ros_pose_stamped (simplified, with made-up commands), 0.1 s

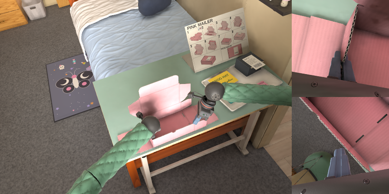R 731 -64 102, 2 40 -92, 85 -49 -20, 0. L 821 168 19, 41 0 -91, 2 -100 0, 2. Base. Camera 123 327 1129, 64 -17 -75, -36 -93 -10
right_pose: {position: {x: 0.7306, y: -0.0639, z: 0.1025}, orientation: {x: -0.857, y: -0.473, z: -0.107, w: 0.173}}
right_gripper: {position: 0.0000}
left_pose: {position: {x: 0.8206, y: 0.1685, z: 0.0192}, orientation: {x: -0.978, y: -0.008, z: -0.209, w: 0.000}}
left_gripper: {position: 0.0024}
base: {forward: 0.0000, left: 0.0000, turn_left: 0.000}

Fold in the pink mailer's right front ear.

right_pose: {position: {x: 0.7253, y: -0.0839, z: 0.1006}, orientation: {x: -0.917, y: -0.333, z: -0.097, w: 0.196}}
left_pose: {position: {x: 0.8206, y: 0.1686, z: 0.0188}, orientation: {x: -0.978, y: -0.009, z: -0.208, w: 0.001}}
left_gripper: {position: 0.0000}
